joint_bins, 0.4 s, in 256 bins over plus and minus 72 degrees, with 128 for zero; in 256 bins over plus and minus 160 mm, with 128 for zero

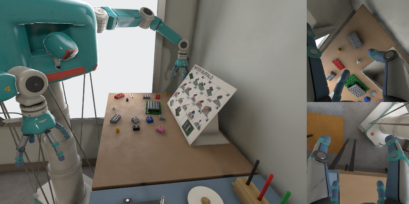R joints 49 54 -74 135 59 -86 -1, 272 -200 111, 0 1 -100, 0 100 1, 126, tips 0 -73 123, 72 0 123, 0 72 123, -72 0 123. L joints 57 91 -92 68 116 -59 -162, 367 683 148, 0 -1 -100, 80 60 0, 54, tips 0 33 123, 97 0 108, 0 -34 123, -96 0 109. Torso joints 524. Base. Camera 738 -415 478, -41 81 -42, 88 48 6

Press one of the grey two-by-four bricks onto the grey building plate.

128 128 128 128 128 128 128 255 128 128 128 128 128 128 128 128 128 128 128 128 129 124 120 123 134 133 168 109 128 128 128 128 128 128 128 128 128 128 128 128 128 128 128 128
